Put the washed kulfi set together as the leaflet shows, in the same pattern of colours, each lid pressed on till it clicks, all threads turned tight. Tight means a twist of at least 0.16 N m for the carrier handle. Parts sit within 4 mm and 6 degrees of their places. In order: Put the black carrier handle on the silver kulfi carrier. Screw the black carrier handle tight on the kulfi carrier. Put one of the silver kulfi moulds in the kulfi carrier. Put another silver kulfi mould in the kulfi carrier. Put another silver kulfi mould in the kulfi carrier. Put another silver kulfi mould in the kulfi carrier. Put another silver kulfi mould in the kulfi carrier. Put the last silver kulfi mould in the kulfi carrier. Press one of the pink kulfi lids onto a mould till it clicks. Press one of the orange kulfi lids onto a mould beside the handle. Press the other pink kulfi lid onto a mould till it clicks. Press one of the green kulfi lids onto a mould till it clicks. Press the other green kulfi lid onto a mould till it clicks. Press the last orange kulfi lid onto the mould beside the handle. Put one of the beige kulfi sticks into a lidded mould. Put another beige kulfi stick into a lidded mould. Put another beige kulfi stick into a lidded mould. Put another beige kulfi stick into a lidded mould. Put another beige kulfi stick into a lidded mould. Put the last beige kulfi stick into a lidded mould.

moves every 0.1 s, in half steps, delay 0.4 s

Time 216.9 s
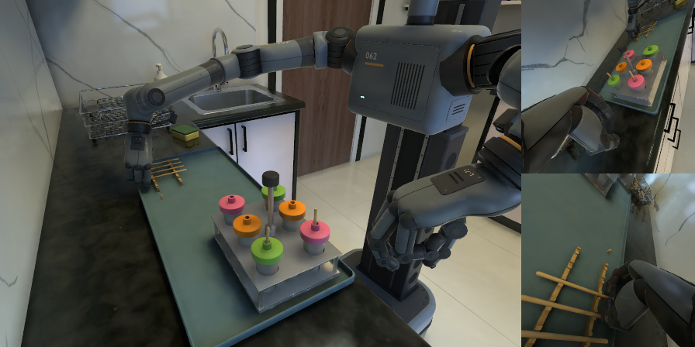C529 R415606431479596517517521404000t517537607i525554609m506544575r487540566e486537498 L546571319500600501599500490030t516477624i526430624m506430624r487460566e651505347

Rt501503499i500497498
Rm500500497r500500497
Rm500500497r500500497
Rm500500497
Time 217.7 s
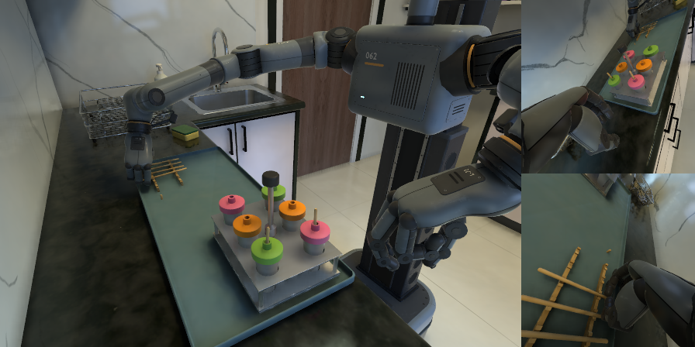C529 R415606431479596517517521404000t517538607i524553609m506544570r487540562e486537498 L546571319500600501599500490030t516477624i526430624m506430624r487460566e651505347

R568428441477494529500
R575430435476494532500
R576434430476494532500
R577438428474494532500
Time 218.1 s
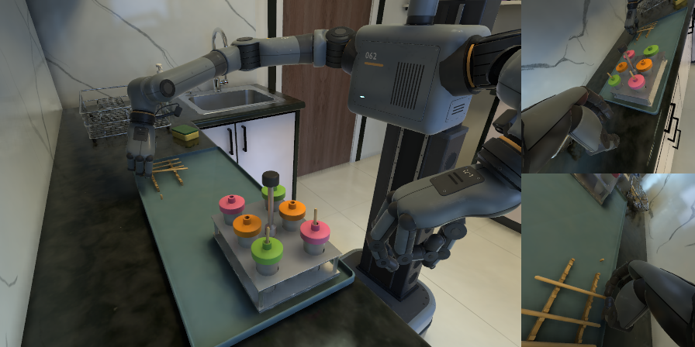C529 R419597427471595512517518403000t517538607i524552609m506544567r487541559e486532504 L546571319500600501599500490030t516477624i526430624m506430624r487460566e651505347

R579440427474492532500
R579440427474492532500
R577440428474494532500
R575444426474494532500
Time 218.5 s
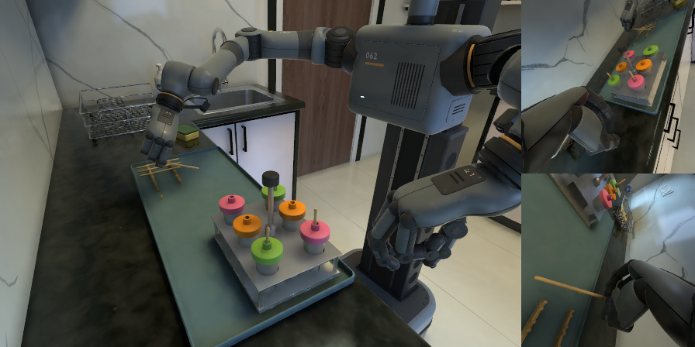C529 R433582412449586495518505402000t517538607i524552609m506544566r487541559e488526517 L546571319500600501599500490030t516477624i526430624m506430624r487460566e651505347

R576446424475494534500
R576446424475496534500
R574448425475496534500e501558437
R573450423475496534500
